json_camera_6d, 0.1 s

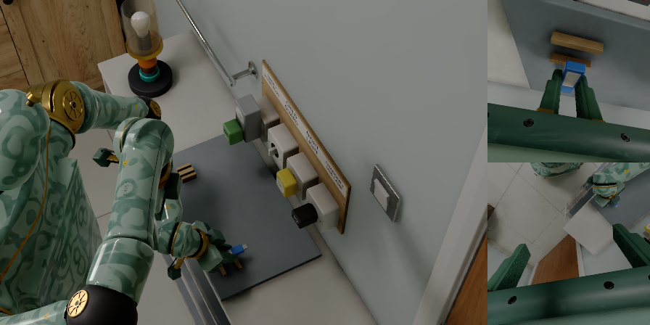R -149 90 1399, 2 58 82, 13 -81 57, 110. L -35 214 1892, 55 25 80, -44 -73 52, 19. Base. Camera 2507, -2 -58 -82
{"right": {"position": [-0.149, 0.090, 1.399], "rotation": [-0.991, -0.094, 0.090, 0.129, -0.812, 0.569], "gripper": 0.110}, "left": {"position": [-0.035, 0.214, 1.892], "rotation": [-0.713, 0.639, 0.289, -0.441, -0.729, 0.524], "gripper": 0.019}, "base": [0.000, 0.000, 0.000]}

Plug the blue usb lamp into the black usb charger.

{"right": {"position": [-0.149, 0.090, 1.399], "rotation": [-0.991, -0.094, 0.091, 0.129, -0.812, 0.569], "gripper": 0.110}, "left": {"position": [-0.015, 0.193, 1.851], "rotation": [-0.712, 0.640, 0.290, -0.442, -0.729, 0.523], "gripper": 0.000}, "base": [0.000, 0.000, 0.000]}
